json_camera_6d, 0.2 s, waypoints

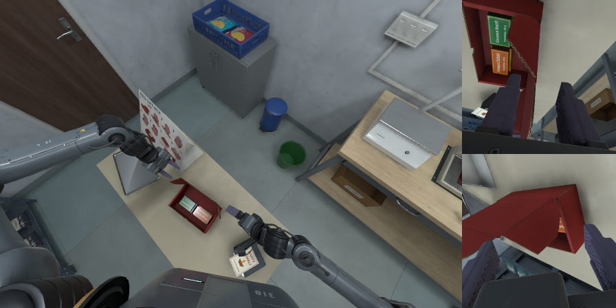R 21 264 652, -58 -7 81, 52 74 43, 94. L -259 77 685, 36 54 76, 54 -78 30, 40. Base. Head 9 69. Camera 916, 0 -36 -93
{"right": {"position": [0.021, 0.264, 0.652], "rotation": [0.633, -0.669, 0.389, 0.517, 0.740, 0.431], "gripper": 0.094}, "left": {"position": [-0.259, 0.077, 0.685], "rotation": [-0.761, -0.306, 0.572, 0.542, -0.784, 0.302], "gripper": 0.040}, "base": [0.000, 0.000, 0.000], "head": [0.150, 1.200]}

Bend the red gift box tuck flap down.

{"right": {"position": [0.022, 0.264, 0.652], "rotation": [0.634, -0.669, 0.387, 0.518, 0.740, 0.430], "gripper": 0.094}, "left": {"position": [-0.248, 0.085, 0.682], "rotation": [-0.762, -0.303, 0.572, 0.539, -0.786, 0.302], "gripper": 0.040}, "base": [0.000, 0.000, -0.001], "head": [0.149, 1.200]}
